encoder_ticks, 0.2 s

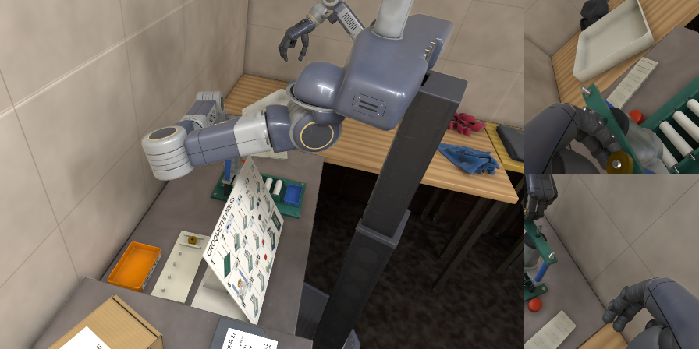R joints 82 72 -54 90 96 -97 -40, 422 -403 1238, 0 0 -100, 71 71 0, 42, tips 15 18 125, 24 76 125, 7 75 125, -10 41 66, -22 39 59. L joints 34 73 -101 95 82 -45 -18, 433 -6 1043, 1 0 -100, -22 98 0, 18, tips 21 -32 124, 22 -68 125, 5 -60 124, -10 -42 56, -22 -42 51. Torso joints 756. Base. Camera -123 825 1744, 34 -69 -63, -85 -52 10
2985,2870,1429,3072,3142,949,1598,42,15,18,125,24,76,125,7,75,125,-10,41,66,-22,39,59,2431,2876,899,3135,2977,1535,1848,18,21,-32,124,22,-68,125,5,-60,124,-10,-42,56,-22,-42,51,756,0,0,2048

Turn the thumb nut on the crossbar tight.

2986,2870,1429,3073,3142,948,1598,43,15,18,125,24,76,126,7,75,125,-10,40,65,-21,39,59,2415,2870,921,3095,3079,1489,1681,1,15,-69,105,20,-44,116,5,-47,117,-10,-42,56,-21,-42,51,756,0,0,2048
